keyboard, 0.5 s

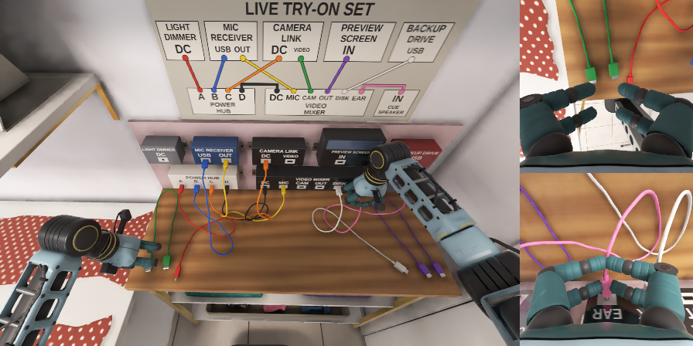R 316 603 406, 1 100 7, -100 1 3, 0, tips 19 -6 109, 19 5 108, -19 11 108, -19 -12 108. L -301 588 218, 16 97 17, 99 -16 -3, 24, tips 19 21 110, 19 -20 109, -19 -20 109, -19 20 109. Base. Head 0 49. Camera 671, 0 75 66, 100 0 0

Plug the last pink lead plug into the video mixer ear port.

R> d1 w8 L> r1 s2 x1 B 0 0 -0.1
